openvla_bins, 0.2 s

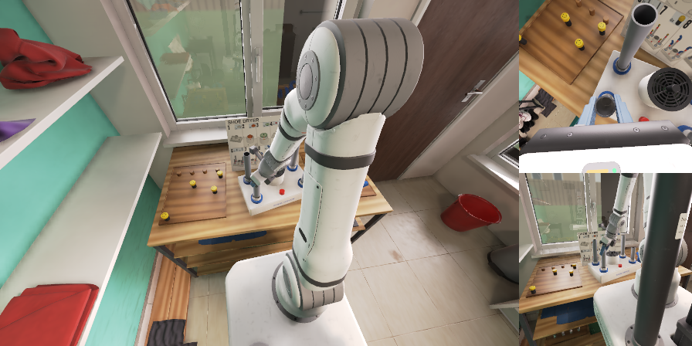R -15 37 748, -32 38 87, 65 -57 50, 31. Base. Head -12 49. Camera 790, 0 -66 -75

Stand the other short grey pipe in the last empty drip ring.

128 130 132 126 128 128 45 128 128 128 128 128
